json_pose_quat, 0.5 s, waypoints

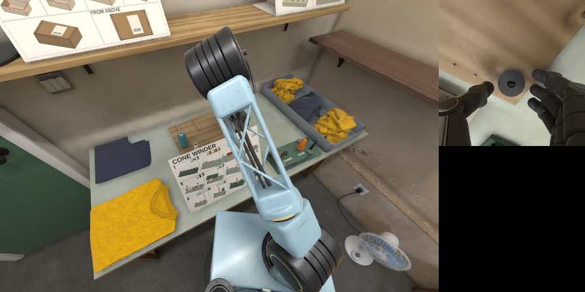R 702 154 836, -3 -6 -100, 89 -45 0, 65, tips 0 -45 175, 30 44 178, 0 43 178, -30 43 178. Base. Camera 14 210 1596, 59 5 -81, 9 -100 0
{"arm": {"position": [0.702, 0.154, 0.836], "rotation": [0.016, 0.851, 0.524, -0.029], "gripper": 0.065, "thumb": [0.000, -0.045, 0.175], "index": [0.030, 0.044, 0.178], "middle": [0.000, 0.043, 0.178], "ring": [-0.030, 0.043, 0.178]}, "base": [0.000, 0.000, 0.000]}

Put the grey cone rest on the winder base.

{"arm": {"position": [0.701, 0.154, 0.818], "rotation": [0.011, 0.853, 0.521, -0.026], "gripper": 0.066, "middle": [0.000, 0.044, 0.178]}}
